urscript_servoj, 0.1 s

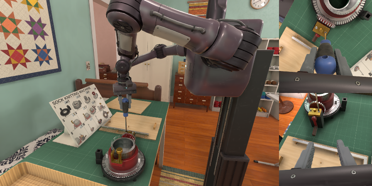R joints 81 58 -100 81 -57 46 19, 492 -218 224, -13 76 -64, 99 17 0, 44. L joints 110 10 -114 100 -66 16 112, 432 -8 262, 0 -1 -100, 92 38 -1, 33. Torso joints 907. Base. Camera 284 657 560, 11 -94 -32, -99 -11 0
servoj([1.4194, 1.0206, -1.7502, 1.4128, -0.9990, 0.8107, 0.3275]) # right
rq_move(153) # right
servoj([1.9237, 0.1716, -1.9908, 1.7446, -1.1453, 0.2830, 1.9521]) # left
rq_move(179) # left
set_torso([0.907])
set_base([0.000, 0.000, 0.0000])

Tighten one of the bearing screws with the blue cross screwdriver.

servoj([1.4182, 1.0181, -1.7513, 1.4090, -0.9984, 0.8118, 0.3263]) # right
servoj([1.9453, 0.1540, -2.0271, 1.7502, -1.1081, 0.2926, 1.7011]) # left
rq_move(255) # left
set_base([0.000, 0.000, -0.0003])
